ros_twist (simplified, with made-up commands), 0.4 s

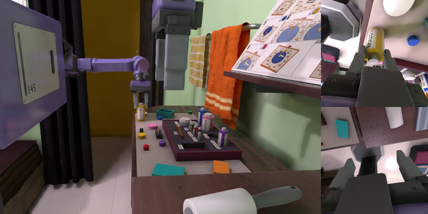R 390 -167 297, 0 0 -100, 0 -100 0, 94. L 377 469 85, 3 -34 -94, 99 10 0, 40. Base. Camera 331 -499 333, 14 96 -25, 99 -14 4

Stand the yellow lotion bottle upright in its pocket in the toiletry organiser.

right_twist: {linear: {x: 0.000, y: 0.000, z: 0.000}, angular: {x: 0.00, y: 0.00, z: 0.00}}
right_gripper: {position: 0.094}
left_twist: {linear: {x: 0.034, y: -0.075, z: 0.077}, angular: {x: 0.00, y: 0.00, z: 0.21}}
left_gripper: {position: 0.035}
cmd_vel: {linear: {x: 0.000, y: 0.000}, angular: {z: 0.000}}
